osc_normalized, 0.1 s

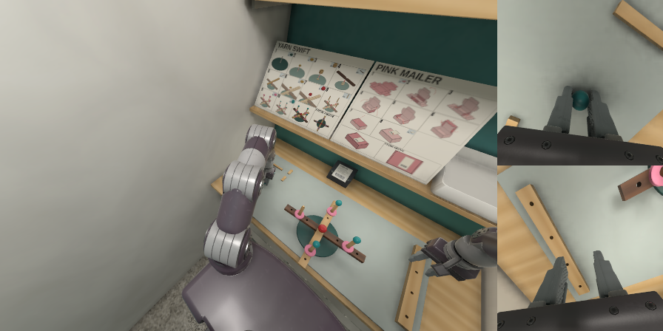R 482 -277 180, 1 0 -100, 22 98 1, 39. L 469 383 22, 1 0 -100, -36 93 0, 24. Base. Camera 0 55 810, 47 46 -75, 70 -72 0

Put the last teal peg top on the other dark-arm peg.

[0.000, 0.000, 0.000, 0.000, 0.000, 0.000, 0.18, -0.001, -0.008, 0.049, 0.000, 0.000, 0.000, 1.00, 0.000, 0.000, 0.000]
